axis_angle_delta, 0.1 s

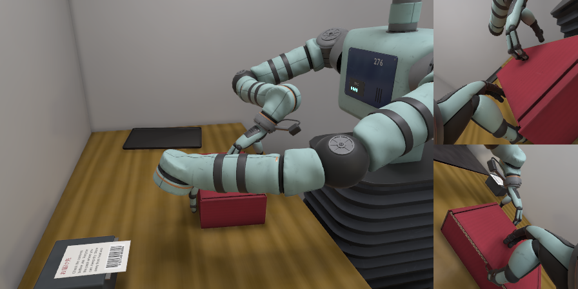R 405 1 92, 1 0 -100, 100 8 1, 57, tips 13 6 104, 18 75 105, 3 76 105. L 552 53 55, -11 -24 -96, 11 96 -25, 68, tips 13 1 105, 19 -80 105, 4 -79 105. Base. Camera 620 701 481, -18 -90 -40, -98 19 0

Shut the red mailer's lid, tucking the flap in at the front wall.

right position: -0.1 0.0 -0.8; rotation: 0.08 0.99 0.07 0.8; gripper: 6.0; thumb: 0.0 -0.2 0.0; index: 0.0 0.1 0.0; middle: 0.0 -0.1 0.0
left position: 0.0 0.0 0.0; gripper: 6.7; thumb: 0.0 0.0 0.0; index: -0.1 0.0 0.0; middle: 0.0 0.0 0.0
base: 0.0 0.0 0.0
